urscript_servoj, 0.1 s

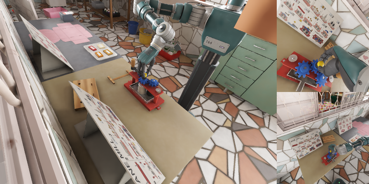R joints 94 59 -100 126 50 -77 83, 503 -167 168, 2 0 -100, 99 -16 2, 15, tips 15 29 124, 24 59 125, 7 60 125, -10 43 56, -22 42 51. Torso joints 709. Base. Camera 976 153 592, -57 -42 -71, -67 74 11
servoj([1.6367, 1.0293, -1.7415, 2.2006, 0.8691, -1.3405, 1.4526])
rq_move(215)
set_thumb([0.015, 0.029, 0.124])
set_index([0.024, 0.059, 0.125])
set_middle([0.007, 0.060, 0.125])
set_ring([-0.010, 0.043, 0.056])
set_little([-0.022, 0.042, 0.051])
set_torso([0.709])
set_base([0.000, 0.000, 0.0000])

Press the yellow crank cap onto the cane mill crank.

servoj([1.6231, 1.0279, -1.7511, 2.1950, 0.8570, -1.3329, 1.4563])
rq_move(253)
set_thumb([0.018, 0.054, 0.116])
set_index([0.021, 0.046, 0.120])
set_middle([0.006, 0.048, 0.120])
set_little([-0.021, 0.042, 0.050])
set_base([0.000, 0.000, 0.0002])
